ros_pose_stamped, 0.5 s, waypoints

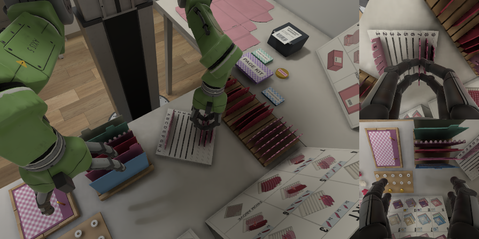R 453 -323 230, 0 0 -100, 0 100 0, 126, tips 18 -74 147, 18 74 147, -18 74 147, -18 -74 147. L 422 30 82, 7 -8 -99, 72 70 0, 0, tips 18 6 146, 18 -5 145, -18 -5 146, -18 6 145. Base. Camera 643 -239 654, -41 31 -86, 56 83 4
right_pose: {position: {x: 0.4527, y: -0.3233, z: 0.2297}, orientation: {x: 0.000, y: -1.000, z: 0.000, w: 0.001}}
right_gripper: {position: 0.1261}
right_thumb: {thumb_x: 0.0184, thumb_y: -0.0738, thumb_z: 0.1467}
right_index: {index_x: 0.0184, index_y: 0.0737, index_z: 0.1467}
right_middle: {middle_x: -0.0184, middle_y: 0.0737, middle_z: 0.1467}
right_ring: {ring_x: -0.0184, ring_y: -0.0737, ring_z: 0.1467}
left_pose: {position: {x: 0.4221, y: 0.0302, z: 0.0818}, orientation: {x: 0.389, y: 0.920, z: -0.020, w: 0.049}}
left_gripper: {position: 0.0000}
left_thumb: {thumb_x: 0.0185, thumb_y: 0.0061, thumb_z: 0.1456}
left_index: {index_x: 0.0184, index_y: -0.0051, index_z: 0.1448}
left_middle: {middle_x: -0.0184, middle_y: -0.0049, middle_z: 0.1457}
left_ring: {ring_x: -0.0184, ring_y: 0.0064, ring_z: 0.1453}
base: {forward: 0.0000, left: 0.0000, turn_left: 0.000}

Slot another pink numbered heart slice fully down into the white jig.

right_pose: {position: {x: 0.4528, y: -0.3233, z: 0.2295}, orientation: {x: 0.000, y: -1.000, z: 0.000, w: 0.002}}
left_pose: {position: {x: 0.4222, y: 0.0285, z: 0.0735}, orientation: {x: 0.387, y: 0.920, z: -0.022, w: 0.049}}
left_thumb: {thumb_x: 0.0184, thumb_y: -0.0255, thumb_z: 0.1235}
left_index: {index_x: 0.0184, index_y: 0.0365, index_z: 0.1106}
left_middle: {middle_x: -0.0184, middle_y: 0.0371, middle_z: 0.1108}
left_ring: {ring_x: -0.0184, ring_y: -0.0355, ring_z: 0.1114}
